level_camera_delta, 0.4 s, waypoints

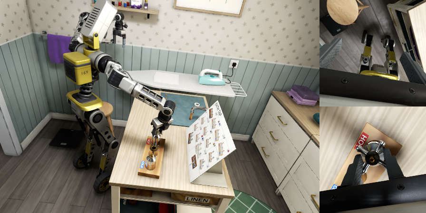R 68 738 897, -18 96 23, 80 0 60, 39. L -282 494 1688, 0 100 0, 73 0 -68, 110. Base. Camera 852, 6 53 84, 99 -11 0

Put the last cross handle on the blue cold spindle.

R501474505500502500500 B500500500
